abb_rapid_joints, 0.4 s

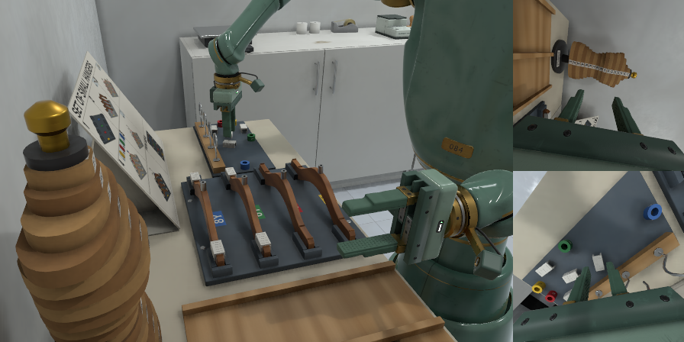R joints 69 91 -96 103 101 -68 -98, 322 -524 56, 0 0 -100, 76 66 0, 30. L joints 38 37 -69 111 -34 -52 15, 540 78 189, 93 -36 0, 0 0 100, 52. Torso joints 355. Base. Camera 869 322 487, -53 -70 -49, -80 60 0
T_ROB_R: MoveAbsJ [68.9,90.7,-95.5,102.5,101.1,-67.9,-98.4], vmax, fine, tool0;
T_ROB_R: g_MoveTo 29.9;
T_ROB_L: MoveAbsJ [38.4,36.8,-68.7,111.0,-34.4,-51.8,15.4], vmax, fine, tool0;
T_ROB_L: g_MoveTo 52.1;
Set_torso [354.6];
Set_base [0.0,0.0,0.0];

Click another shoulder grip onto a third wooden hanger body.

T_ROB_R: MoveAbsJ [68.4,90.3,-95.8,102.0,100.4,-66.8,-98.8], vmax, fine, tool0;
T_ROB_L: MoveAbsJ [38.4,36.8,-68.7,111.0,-34.5,-51.8,15.4], vmax, fine, tool0;
Set_base [0.0,0.1,0.0];
